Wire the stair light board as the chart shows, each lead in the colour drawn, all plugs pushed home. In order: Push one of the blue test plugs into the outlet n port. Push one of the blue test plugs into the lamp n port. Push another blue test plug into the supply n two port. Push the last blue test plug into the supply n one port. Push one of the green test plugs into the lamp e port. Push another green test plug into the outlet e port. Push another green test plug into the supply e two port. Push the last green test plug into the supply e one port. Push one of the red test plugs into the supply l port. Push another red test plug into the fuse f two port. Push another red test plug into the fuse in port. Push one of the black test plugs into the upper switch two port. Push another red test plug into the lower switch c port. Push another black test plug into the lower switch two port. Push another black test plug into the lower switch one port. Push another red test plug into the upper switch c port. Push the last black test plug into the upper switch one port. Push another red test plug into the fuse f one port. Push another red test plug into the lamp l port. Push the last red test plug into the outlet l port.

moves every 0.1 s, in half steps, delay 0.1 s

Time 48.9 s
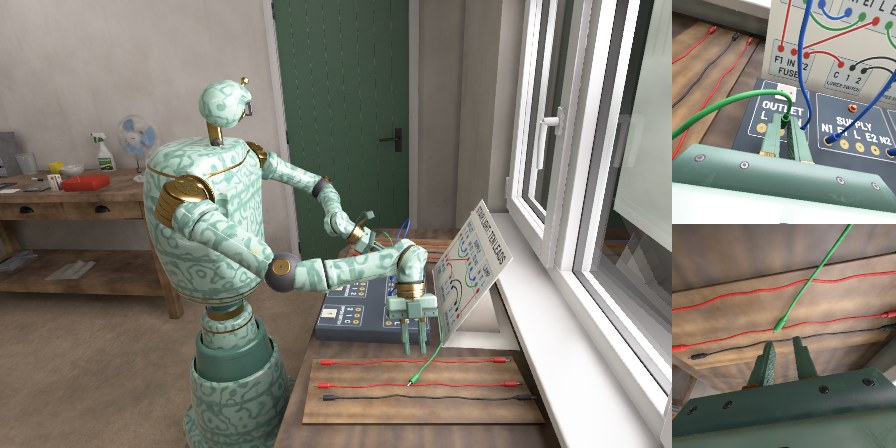C522 R534658444501591459600500503025e461608460 L535656564582556487484499401010e474613641

hold
R496528486480502498507 L500504500
R495556475464502499500 L498512499502500501500
R495566479469502499500 L498518499
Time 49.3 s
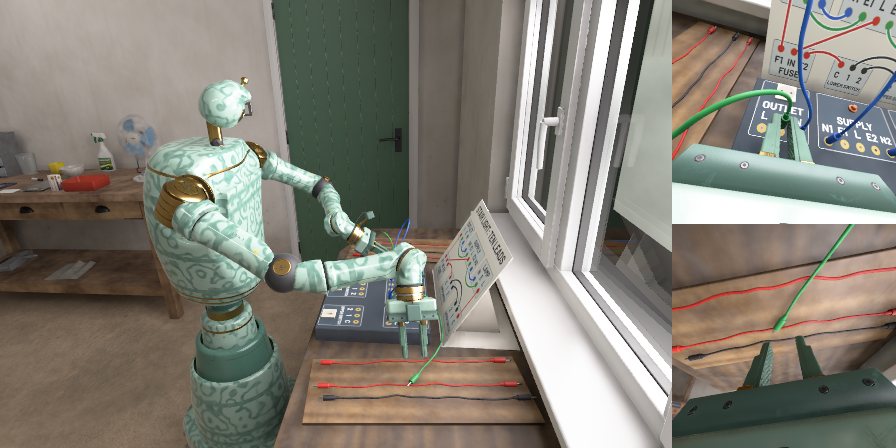C522 R533662442501588452600500502032e461609460 L535657564582556487485500401010e474613641

R499552490485500499500 L499518502
R497538496 L497516501
R498524499498500499500 L497512501
R500514500 L500510500
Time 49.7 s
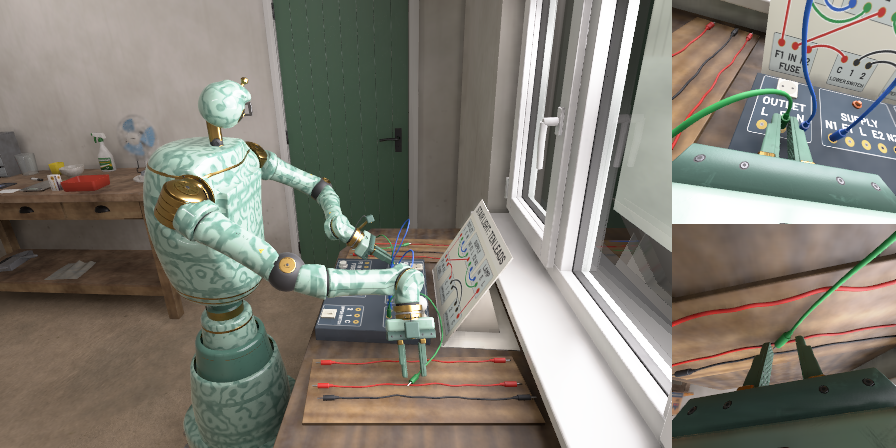C522 R533672440501582443600500502032e462611466 L535660564582556487484500401010e474615641

R502506501
hold
hold
hold
R500502500 L499514502
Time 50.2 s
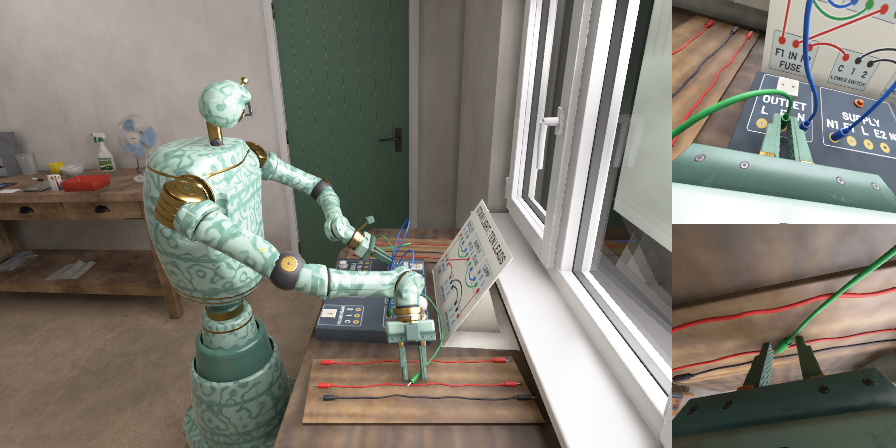C522 R533673440501582443600500502032e462611467 L535661564582556487484500401010e474615640

R500504500 L499524502
R499506502 L500526500
L500524500
hold
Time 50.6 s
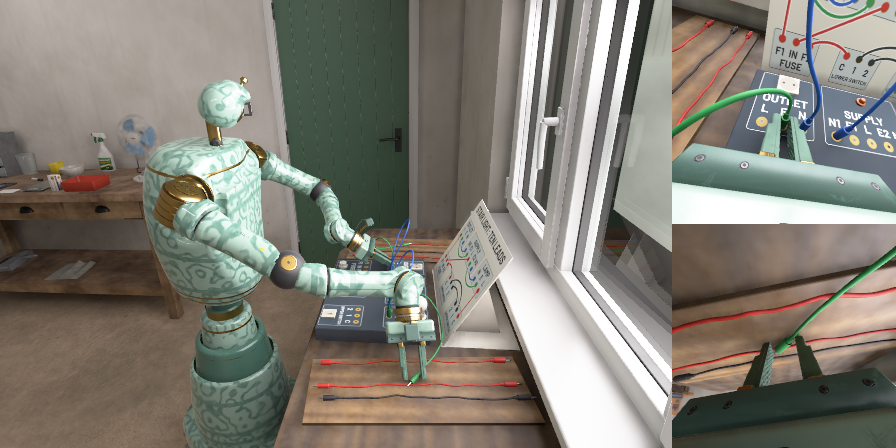C522 R533673440501582442600500502032e463611468 L535662564583555487484500401011e473616640

R500508500 L499518502
hold
hold
R498502499502500501497 L499510502
R497498496502500501468 L499502502502500505510
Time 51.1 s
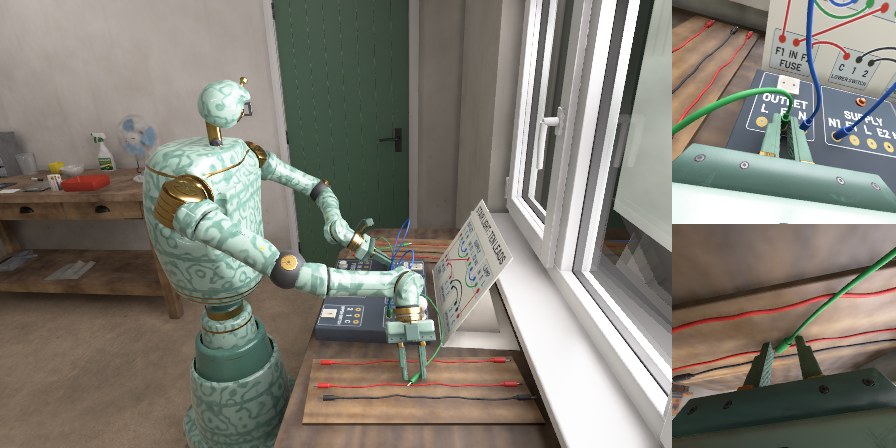C522 R533673440501582442600500502032e463611468 L535662564583555487484500401010e473616640

R497498496 L498500499502500505508
L500496500
hold
R498492499
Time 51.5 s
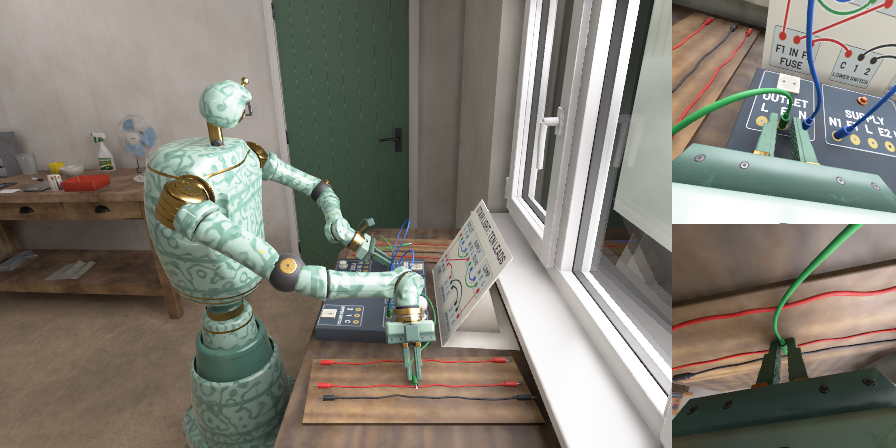C522 R533673439501582443600500502011e462612466 L535662564581557487484500401018e474616640

R498470499
R496440500500496500500e490496467 L496494500499500502500
R492410507499482506500e485494456 L474476502500500509500
R491394513498464517500e485492460 L454454509498496517500
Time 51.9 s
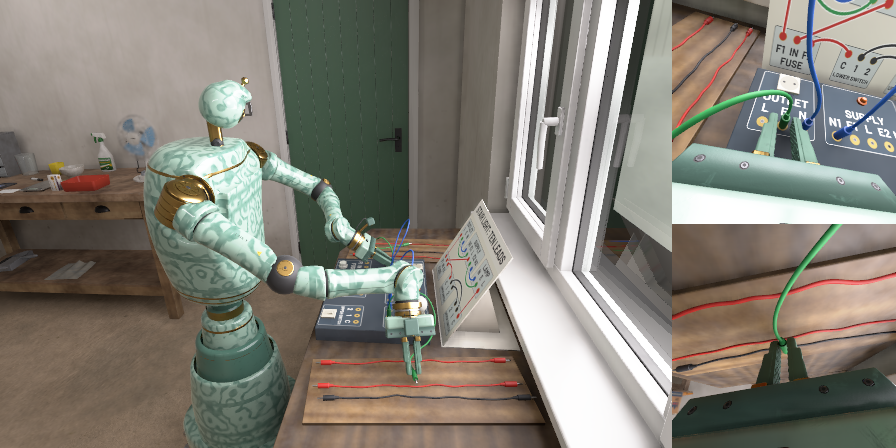C522 R532667439501582443600500503011e460612463 L534662564581557487484500401018e474615640

R491402520495442527500e487492466 L450444530480476524500
R496420525492424536500e489490469 L458444548459450526507
R497438530490416540500e493488471 L470454556446434521500
R499444531487414541500e494486474 L479464559441426516500
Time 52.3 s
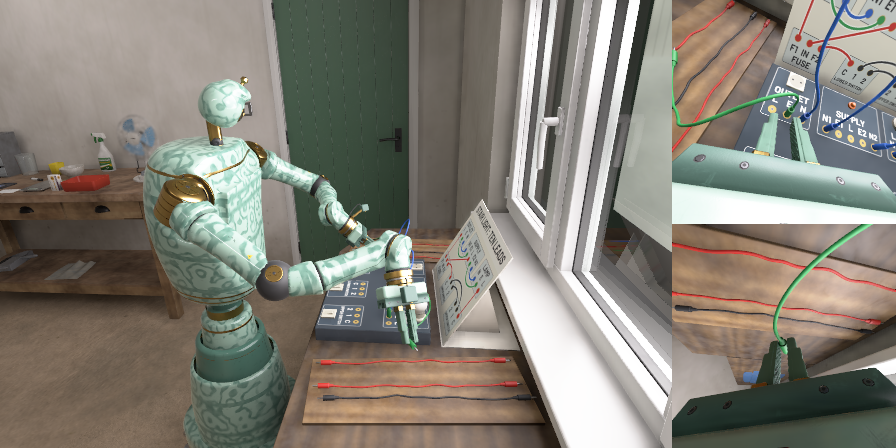C522 R531648443510581442590517540011e457610454 L526651569574567491502484401025e471613646

R498448533485414540500e493484476 L489470562441422512500
R497454535484414539500e494482477 L494474562441420509500
R496458537482414538500 L497480560442420507500
R496460537480414537500 L500484559442420507500
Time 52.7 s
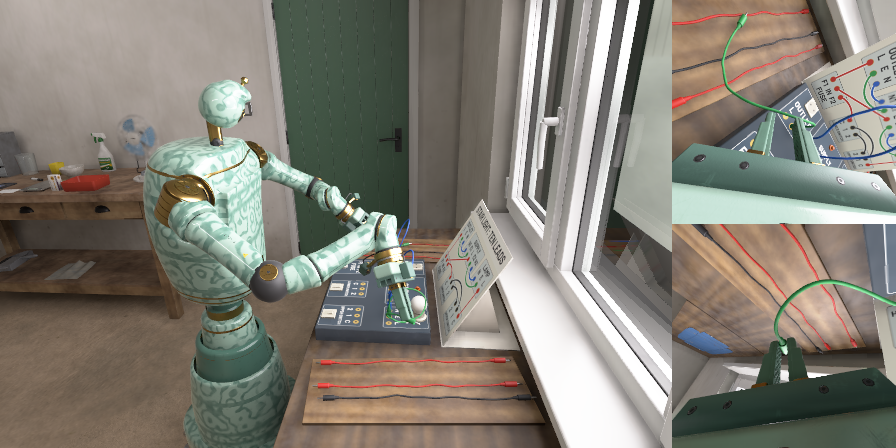C522 R531637450522580444543543579011e455607449 L523645582569572499552449431025e465616651

R495464538478414536500 L503488558444418506500
R497468539475416534500 L509492555445420505500
R498470542473416533500 L517500552447418506500
R498474546471416532500 L524506552447418506500
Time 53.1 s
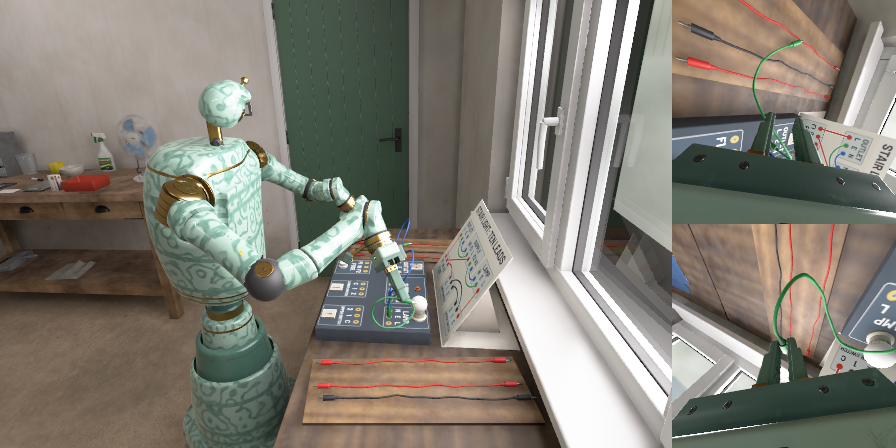C522 R530630458535579449479559578011e454604445 L524642593564577507577437495025e461618654

R498476546469416529500 L531510548451418503500
R498480549467414528500 L534512546452416501500
R499482552465416527500 L537516545452414501500
R500482555463416526500 L541516547454414500500
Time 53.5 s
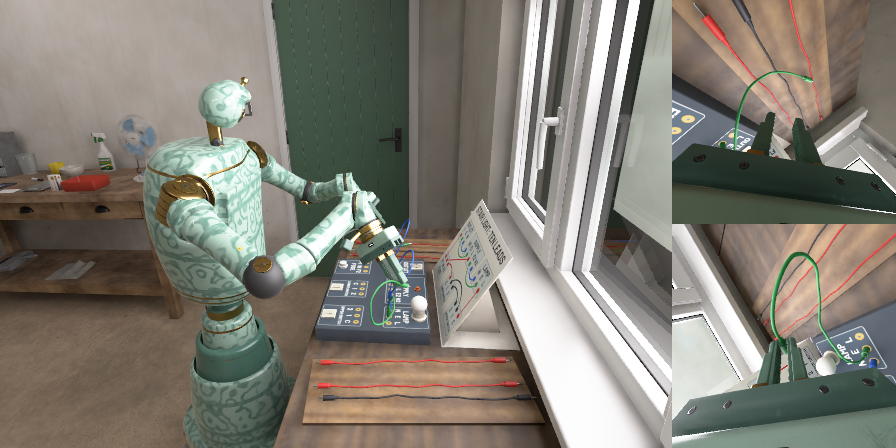C522 R530625468547577457429562534011e454601443 L530644604555583513562450560025e459621652

R500482559461416522500 L543518546455414499500
R499484561460416519500 L546520545458414498500
R500486568457418516500 L550524547460412499500
R501490578457420513500 L550528545462416498500
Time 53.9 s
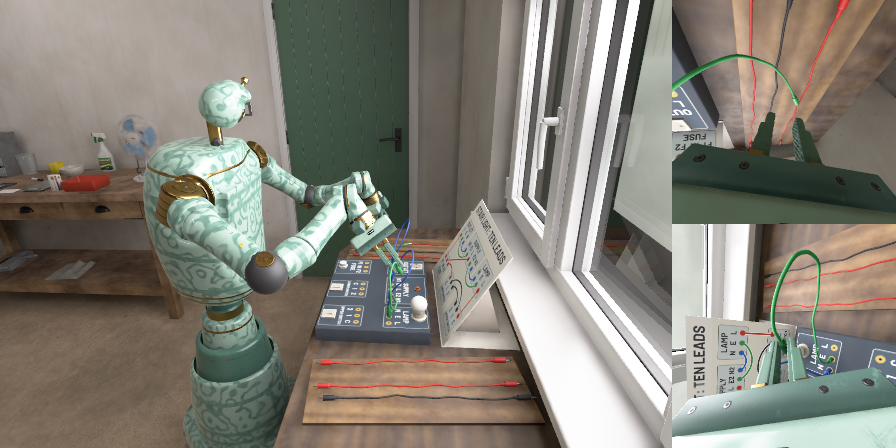C522 R530621480557576467418548470011e456598443 L539649614545588516510477597025e461624647

R501494598458428507500 L546530541470430497500
R501498616460436499500 L539526533480450496500
R499508624461444493500 L529520522490474497500
R495522618461450488500 L518514512
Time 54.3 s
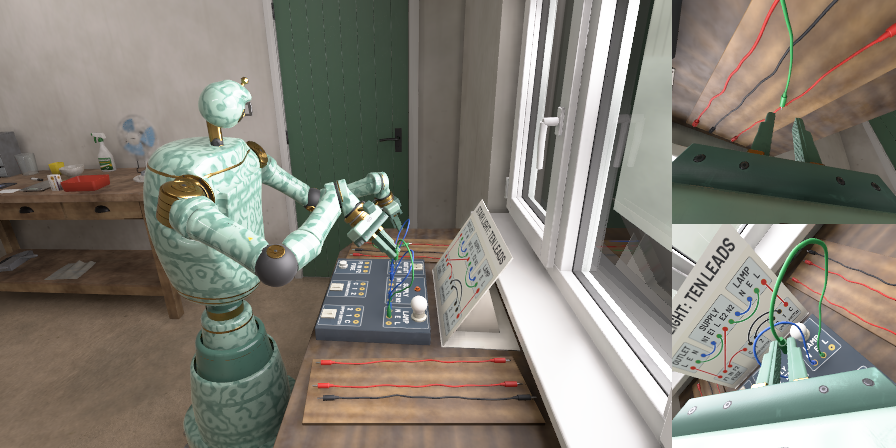C522 R530620503569569478449524417011e463598454 L549656623536592517459499591025e466625640

R494556592464452487500 L510508507501500498500
R493592560465456488500 L504506505501500498500
R493614530475468491500
R491616513488484493500
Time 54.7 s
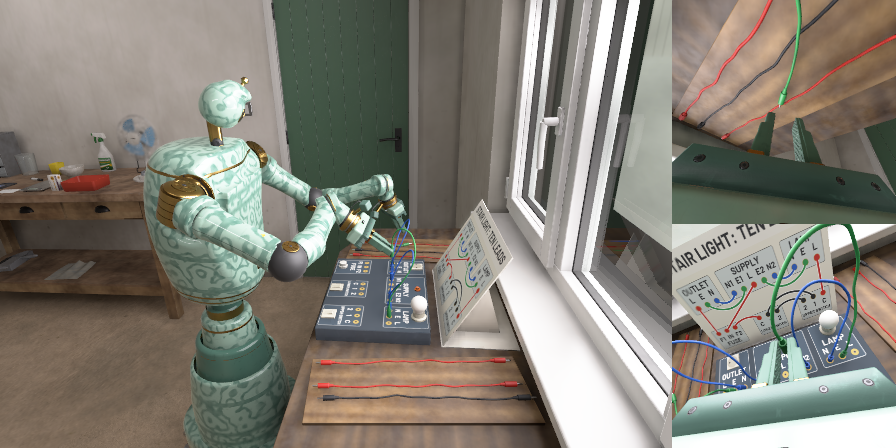C522 R530631519579560484477505403011e464602459 L552658624537591517457500590025e466624640

R494596503495494497500e486530504
R494572499e491520504
R497546496
R497530496
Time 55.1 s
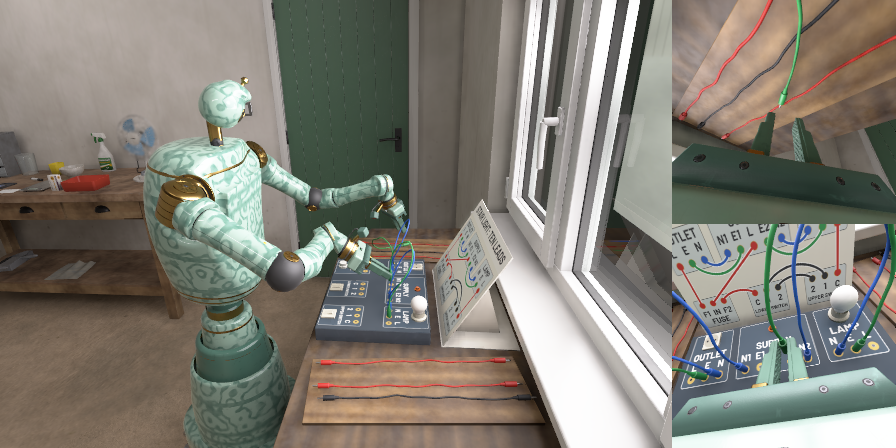C522 R529651521582556487485499401011e461609461 L552658624537591517457500590025e466624640

R499516497
R498510499
R500504500
hold
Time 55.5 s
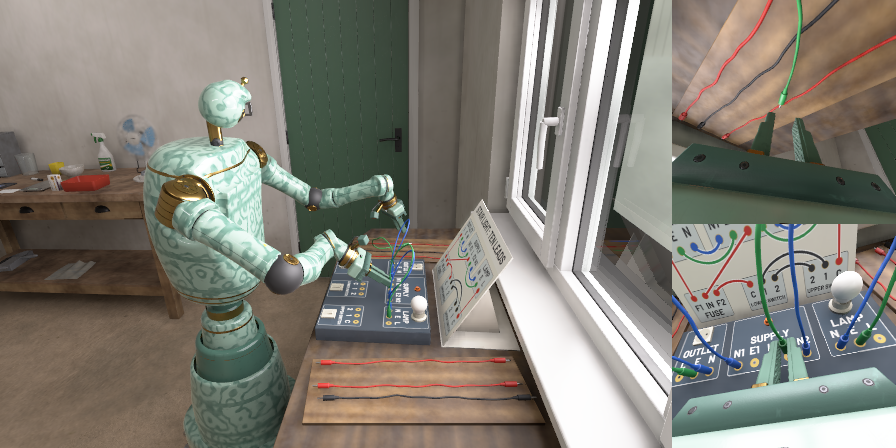C522 R528656521582556487485499401011e460610461 L552658624537591517457500590025e466624640

hold
hold
R498504499502500501500 L513530500507502483528
R501510498 L524560502514506469500
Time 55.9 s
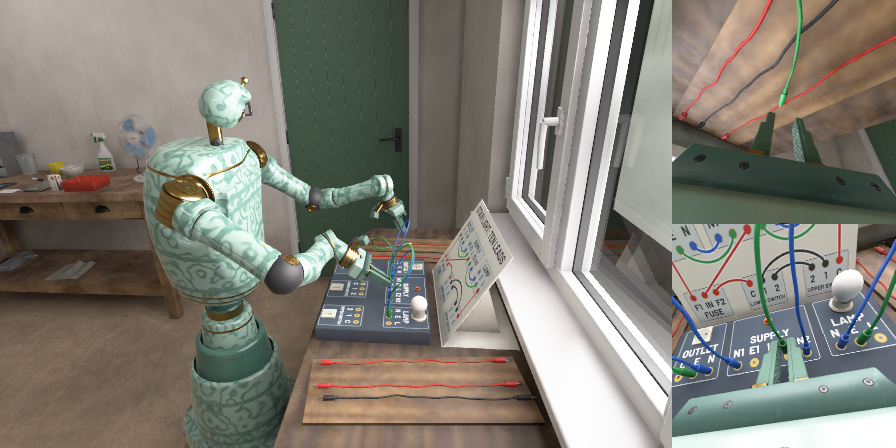C522 R529656521581557487485499401011e460610461 L553660624540590519457500591036e465625641

R501516498 L520570502512506473500
R500518500 L511558501507504483500
R497516501 L503544499
R497510501 L500530500
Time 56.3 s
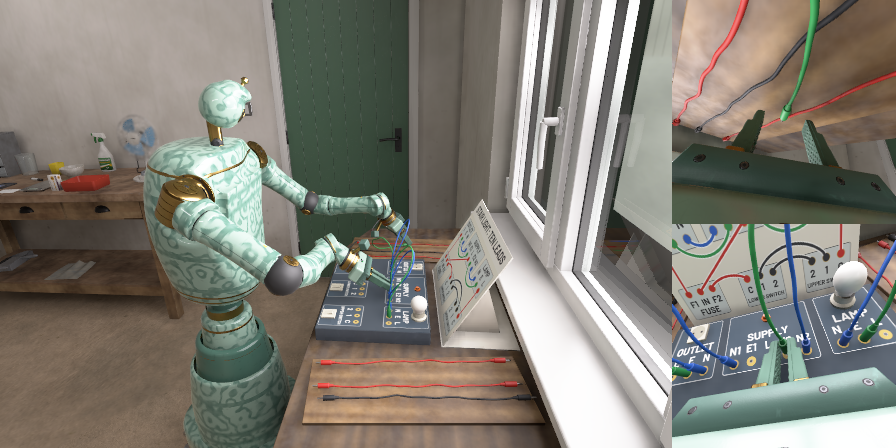C522 R529659521581557487485499401011e460611462 L556671624552582523460500592053e461628641

R498508499501500503500 L500516500
hold
hold
hold
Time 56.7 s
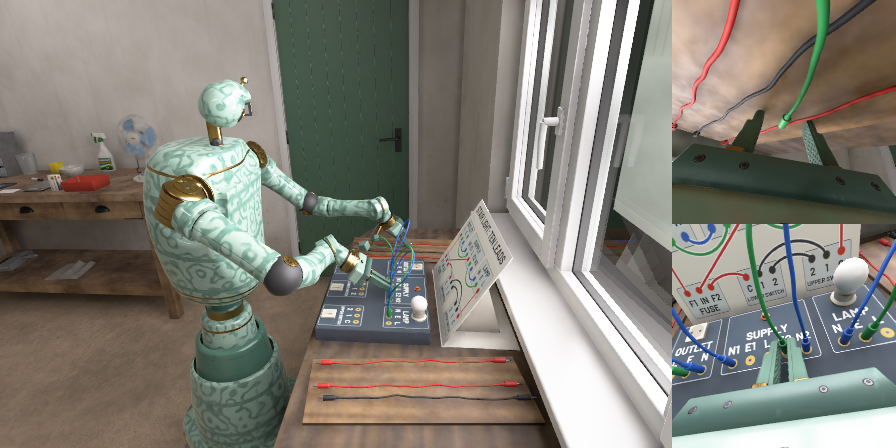C522 R529660521581557488485500401011e460612462 L556674624553582523461500592054e460629641

hold
R497514501 L498498499
R498524499 L498490499e503492506
R498526499 L501488498
R498524499 L505494496500500500462
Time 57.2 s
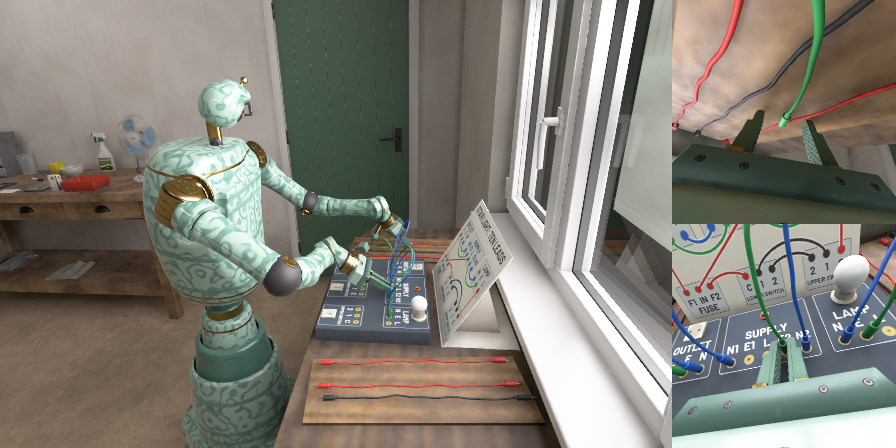C522 R529662521582556487485500401011e460612462 L555672624553582523460500592053e460628641

L506500489
L509500484
L509500484
L507500488500500500503
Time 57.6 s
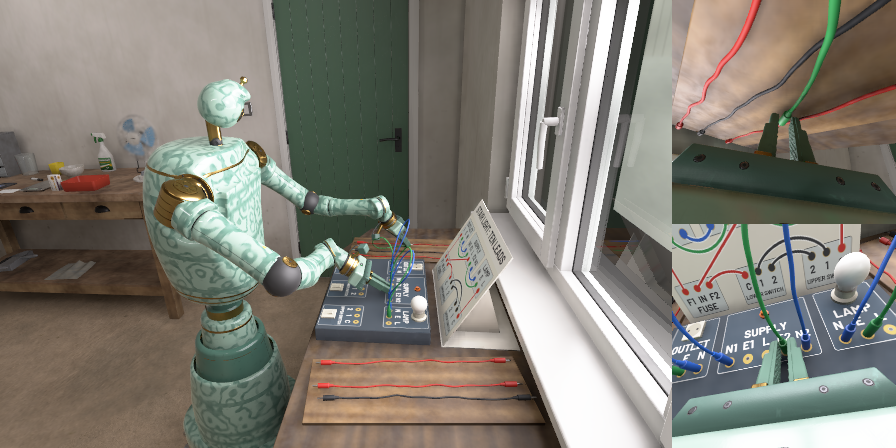C522 R529662521582555487485500401011e459613463 L556672622553582523461500592016e462628640

hold
L501502498
L499508502
L499514502
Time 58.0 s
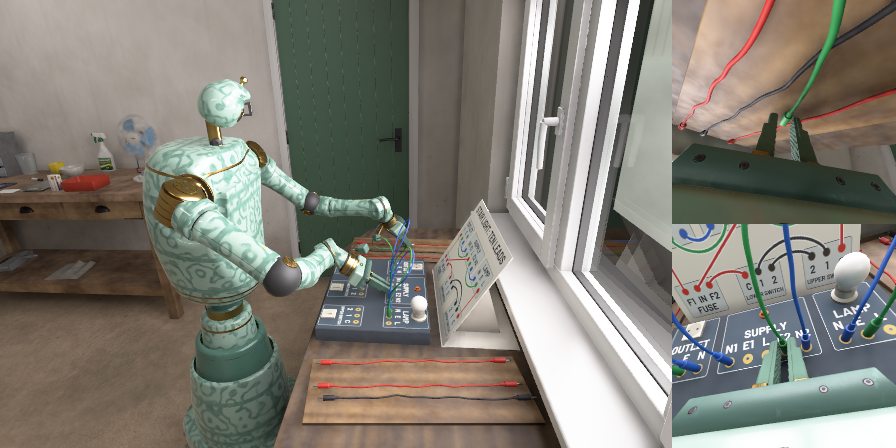C522 R529662521582555487485500401011e459613463 L557673621553582523461500592018e462628639

L500512500
hold
hold
R500508500 L503502499499500502496
R500502500499500506510 L503498499499500502481
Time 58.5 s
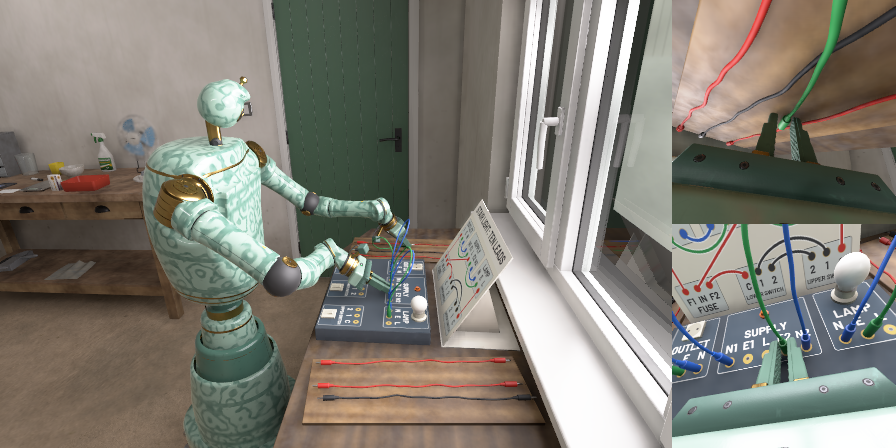C522 R529662521582555487485500401011e459612463 L557673621553582523461500592019e462628639

R500500500500500504508
L500498500
hold
L497494501
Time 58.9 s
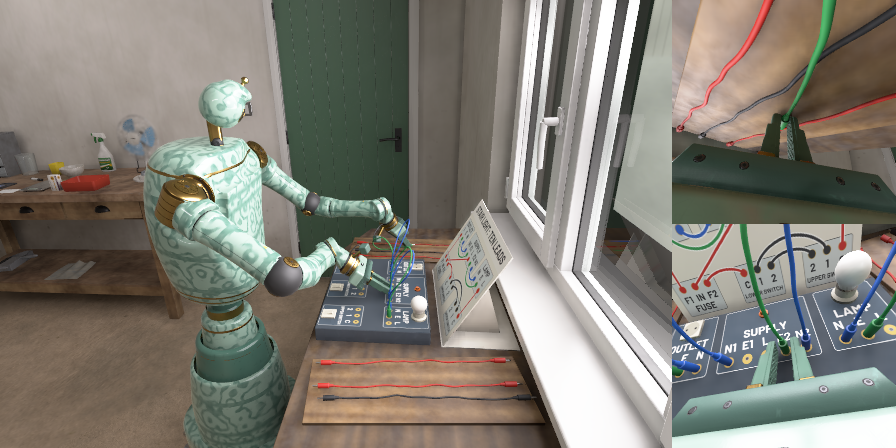C522 R529662521581557487485499401019e460612463 L557673621552582523461500592011e462628639

L497470501
R496494500501500503500 L495438497502502501500
R476476503502500508500 L491406491510516503500
R456458501502500517500 L487392482520534506500
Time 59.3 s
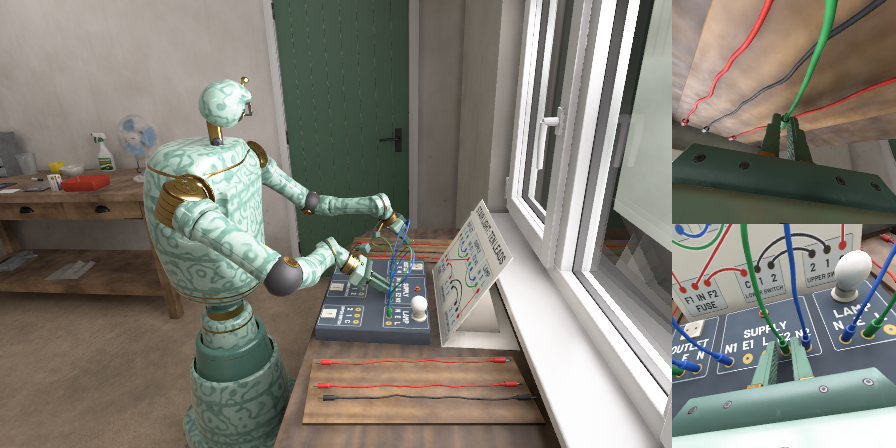C522 R528661521580559487485500401019e460612461 L556665621553582522462499593011e463627640

R433450482504500527500 L485398469531556510500e520468522
R417452455505500537507 L485416456541572513500e525464520
R415462427506500540500e473458415 L485430449547582514500
R424472409506500540500 L484440446549584515500
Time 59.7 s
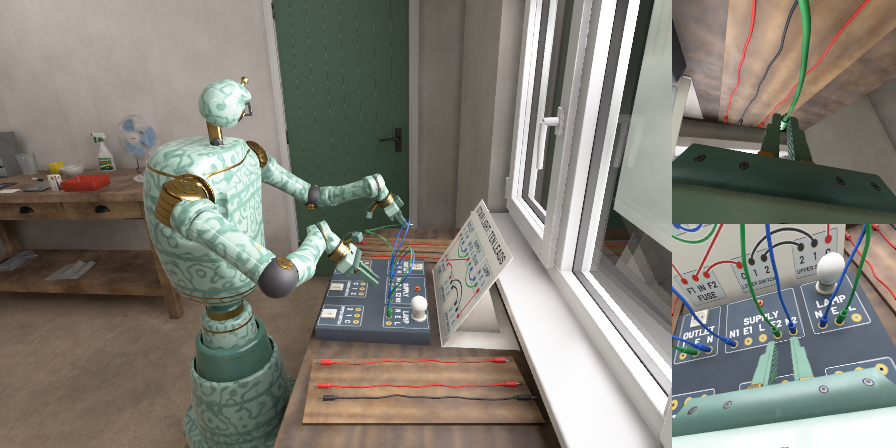C522 R514651515566574490485500401026e456606449 L553646614556581519504475597011e467620644

R439482394506500544500 L484446446550584513500
R453490386506500551500 L483450448551584511500
R464500381506500556500 L484454446550582509500
R470506379507500558500 L483458443550582509500
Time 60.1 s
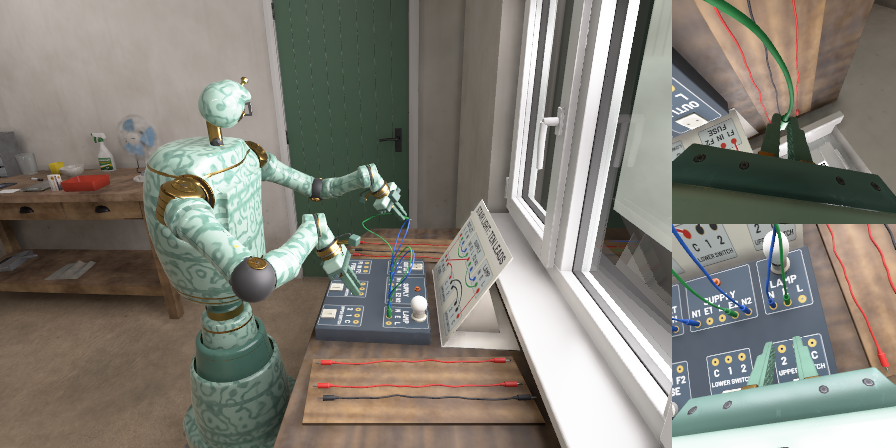C522 R503648497544590494485500401026e448598435 L550636604558580514552450569011e471615645

R467514380510500567500 L484462441551582507500
R461518383511502572500 L483466439550580504500
R449526393510502574500 L483472439551580502500
R438530405509500571500 L484474437552580501500
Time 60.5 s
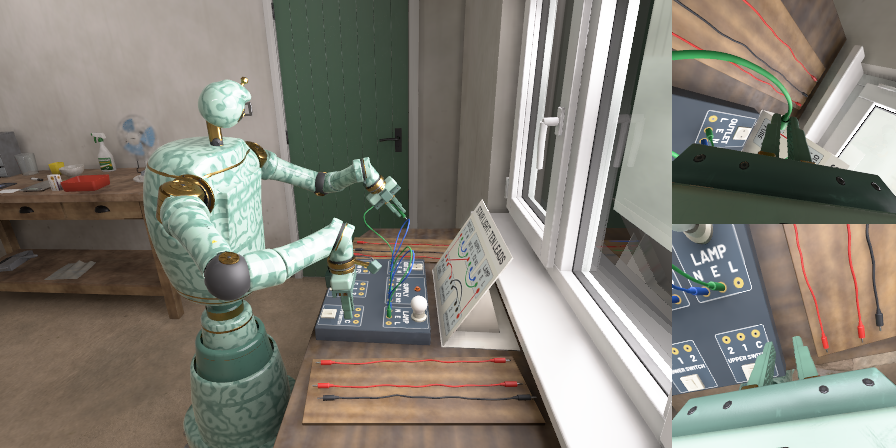C522 R496651472500600500485500401026e441590426 L547628592561579508578438507011e475610644

R441530432509500555500 L485476435553580499500
R454526459506500535500 L485478431554580497500
R467522482502500517500 L483480423553578494500
R480516494 L480482414552576492500
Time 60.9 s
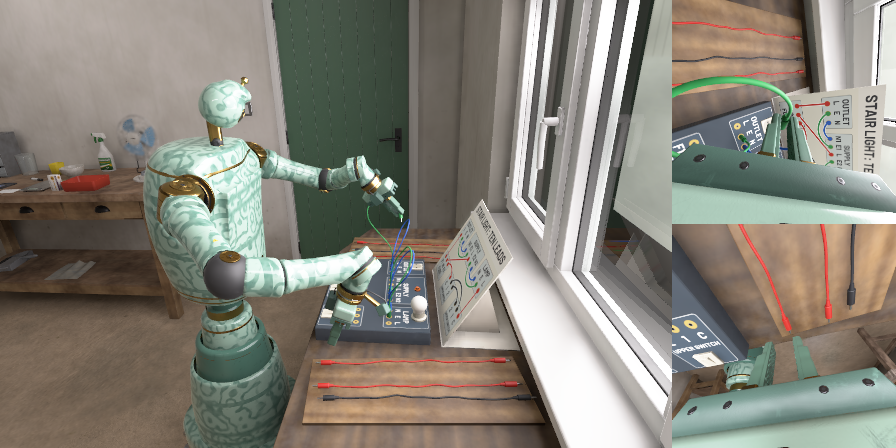C522 R485657458462592507485501401026e441590426 L544623578564576502563448442011e480605639

R488510501 L475490398548568487500
R495506502 L471498385541556483500
R497504501 L465504379534546480500
L461516386531538476500
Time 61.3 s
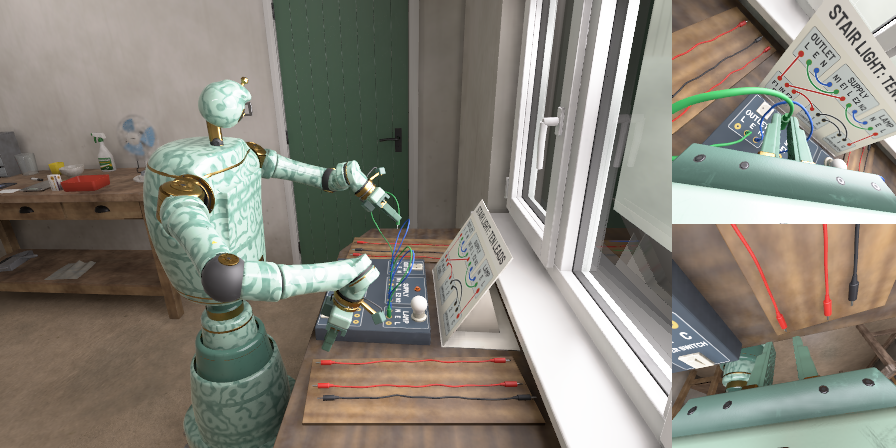C522 R482659457460591507485500401026e440591426 L539621557570571495521472406011e485603628

L466552411531536476500
L475588441530536478500
L483612468521526482500
L486616483511516488500
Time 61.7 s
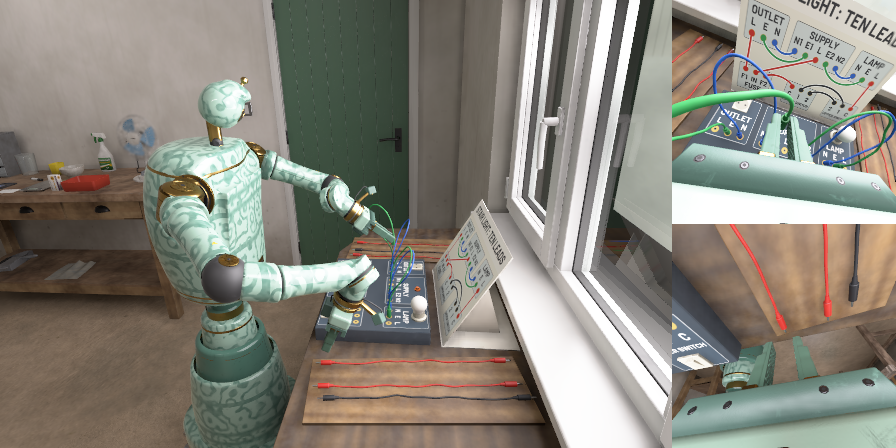C522 R482660457460591506485500401026e440591426 L533631538579560490492494400011e486607615

L489600494
L493576501499502497500
L496550503
L498530504
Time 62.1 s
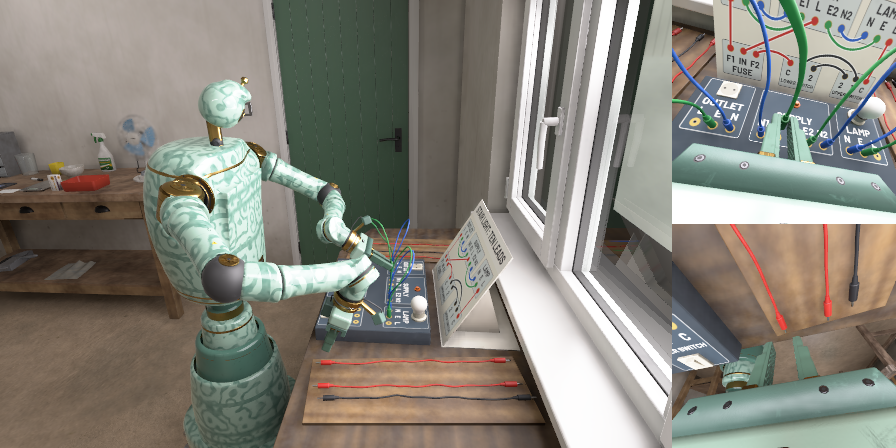C522 R482660457460591506485500401026e440591426 L530652535582556487484500401011e482614615

L499516502
L499508502
L499504502
hold
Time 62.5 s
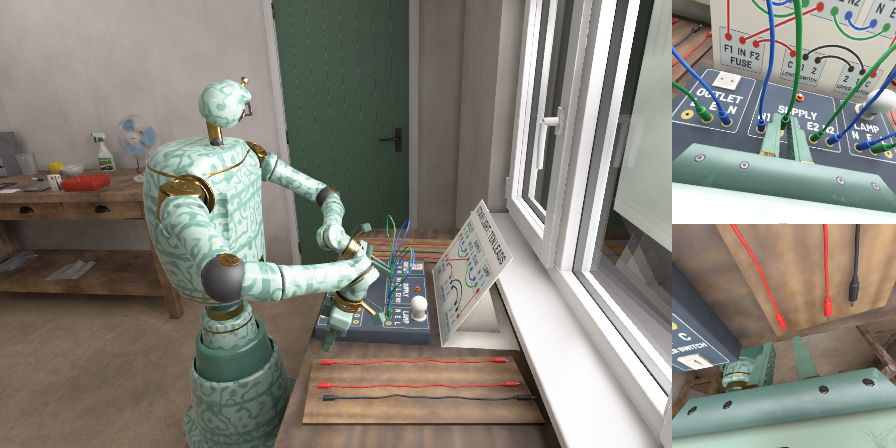C522 R482660457460591506485500401026e440591426 L530655535582556487484500401011e481615615

hold
hold
hold
hold
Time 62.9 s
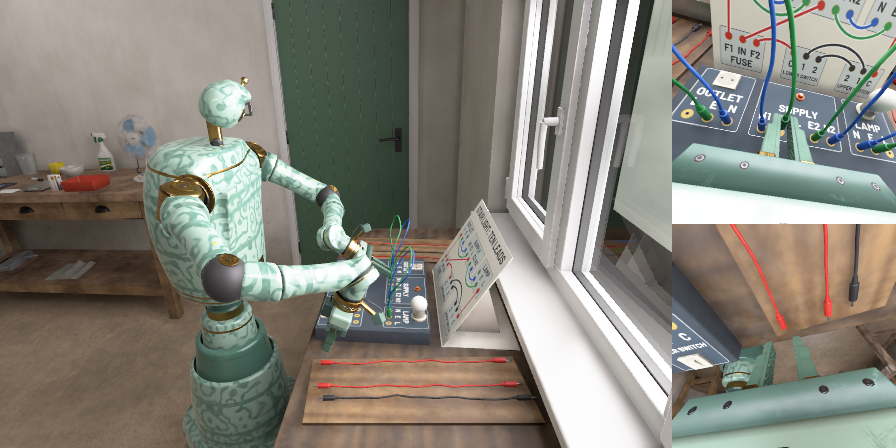C522 R482660457460591506485500401026e440591426 L530656536582556487485500401011e481615615

hold
hold
hold
hold
R495526502501490519500 L500502500501500503500
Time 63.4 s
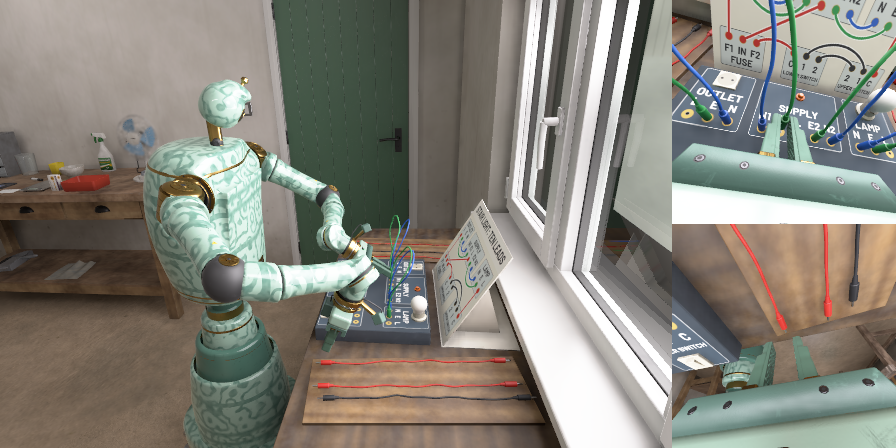C522 R482660457460591506485500401026e440591426 L530656536582556487485500401011e481615615

R493550501503482536500 L500506500
R496558503504484531500 L500514500501500503500
R499550502501492514500 L500518500
R497538501 L496514498e501496498
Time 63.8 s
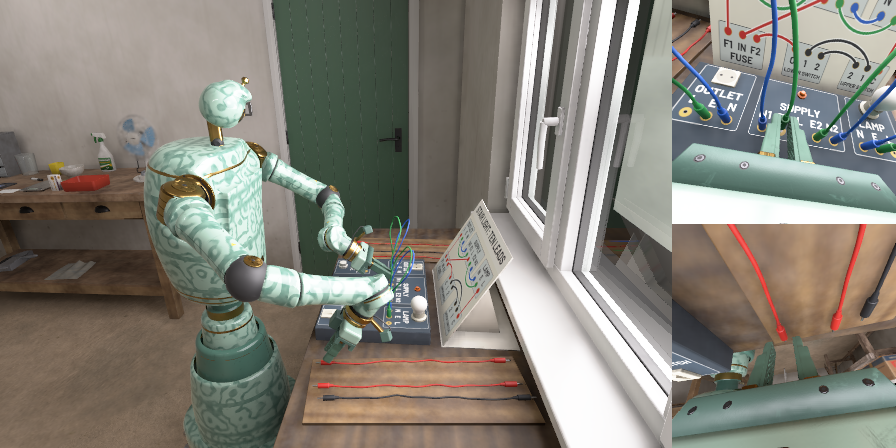C522 R481670457443582504494500400026e448598435 L531658536581557487485500401011e481616614

R497524501 L497512501e503496499
R500512500
hold
hold
